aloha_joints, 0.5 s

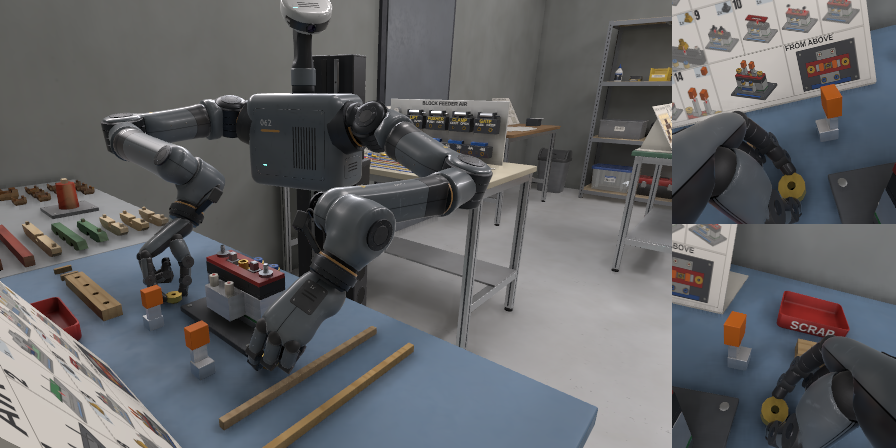R joints 76 41 -74 98 -136 76 -64, 577 33 18, 15 34 -93, 87 -50 -4, 10, tips 16 28 123, 25 64 125, 6 44 68, -13 40 60. L joints 35 66 -33 92 78 -53 29, 658 313 19, -6 -37 -93, -100 4 5, 9, tips 15 -28 123, 25 -63 124, 6 -44 68, -13 -40 60. Torso joints 537. Base. Camera 1068 626 375, -85 -44 -30, -46 89 0
[0.606, 1.152, -0.578, 1.605, 1.355, -0.919, 0.498, 0.09, 0.015, -0.028, 0.123, 0.025, -0.063, 0.124, 0.006, -0.044, 0.068, -0.013, -0.040, 0.060, 1.332, 0.707, -1.293, 1.706, -2.365, 1.334, -1.118, 0.10, 0.016, 0.028, 0.123, 0.025, 0.064, 0.125, 0.006, 0.044, 0.068, -0.013, 0.040, 0.060, 0.537, 0.000, 0.000, 0.000]

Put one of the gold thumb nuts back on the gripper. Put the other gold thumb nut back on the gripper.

[0.618, 1.295, -0.489, 1.813, 1.399, -1.022, 0.663, 0.00, 0.020, -0.045, 0.119, 0.024, -0.047, 0.119, 0.006, -0.044, 0.064, -0.013, -0.041, 0.058, 1.467, 0.671, -1.203, 1.710, -2.238, 1.491, -1.125, 0.00, 0.019, 0.043, 0.119, 0.024, 0.049, 0.120, 0.006, 0.044, 0.065, -0.013, 0.041, 0.058, 0.536, 0.000, 0.000, 0.000]
